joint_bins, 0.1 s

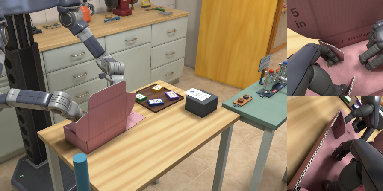R joints 36 53 -66 67 80 -75 -69, 534 -124 17, 6 1 -100, 7 100 1, 56, tips 15 11 124, 24 83 125, 6 82 125, -10 40 66, -21 39 59. L joints 21 38 -54 79 38 -65 40, 545 -2 29, -19 -48 -86, -98 8 17, 56, tips 17 -12 125, 23 -83 126, 6 -83 126, -10 -40 66, -21 -39 59. Torso joints 559. Base. Camera 1305 -755 741, -53 70 -48, 79 61 1

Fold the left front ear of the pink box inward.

128 128 128 128 128 128 128 148 128 128 128 128 128 128 128 128 128 128 128 128 128 128 128 141 128 123 133 135 132 107 155 128 128 128 128 128 128 128 128 128 128 128 128 128 128 128 128 128 128 128
